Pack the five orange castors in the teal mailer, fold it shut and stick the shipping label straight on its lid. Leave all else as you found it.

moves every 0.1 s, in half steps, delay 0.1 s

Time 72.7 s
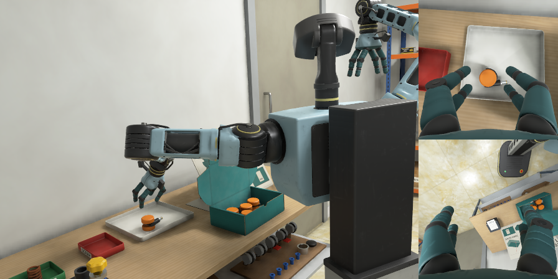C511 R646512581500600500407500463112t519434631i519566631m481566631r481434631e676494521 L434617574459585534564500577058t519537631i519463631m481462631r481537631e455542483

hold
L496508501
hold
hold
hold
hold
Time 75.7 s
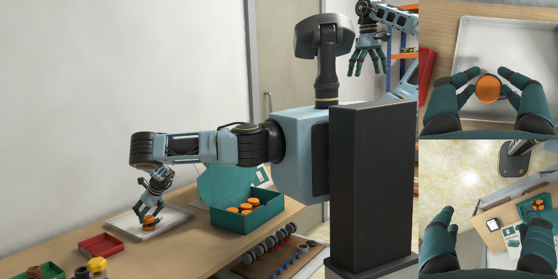C511 R646512581500600500407500463112t519434631i519566631m481566631r481434631e676494521 L431632576457583536564499577022t519521629i519483628m481470631r481530631e456549489

hold
Lt500503501m500503500r500498500
Lr500497500
L502494499m500504500
L502472499r500496500
L503444498m500504500
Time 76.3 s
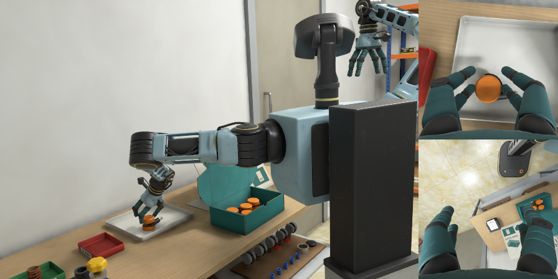C511 R646512581500600500407500463112t519434631i519566631m481566631r481434631e676494521 L431632576457583536564499577042t519530631i519471631m481469631r481531631e456549489

L510408490497500500500m500504500
L523384481494498499500m500505500r500495499
L543376464490496497500
L560378450487494495500m500505499
L574386438481492494500r500495499
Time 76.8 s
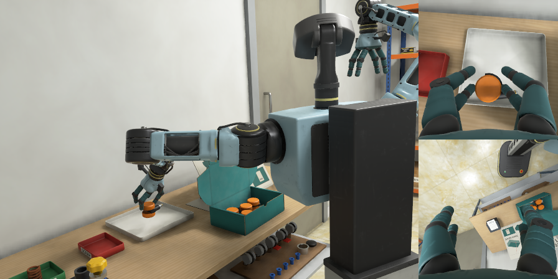C511 R646512581500600500407500463112t519434631i519566631m481566631r481434631e676494521 L434615574457584534563501577042t519529631i519471631m481469632r481531631e455545482

L580392434477492492500m500506499r500494499
L584394431477492492500m500506499e502470474
L585396430477492492500e504464485
L591398431477492492500e504466492
L596404435479492491500r500493499e506466505
